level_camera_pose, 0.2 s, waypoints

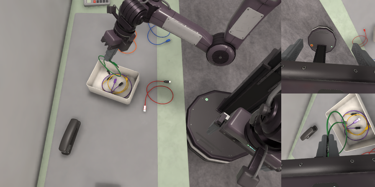R -117 711 451, -47 85 -24, 64 52 57, 3. L 209 497 83, 0 100 0, -76 0 64, 110. Camera 945, 0 92 39, 100 0 0
R471678363453585476564552557003 L552624271500600500424500564110

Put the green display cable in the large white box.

R471683363452585476564552557000
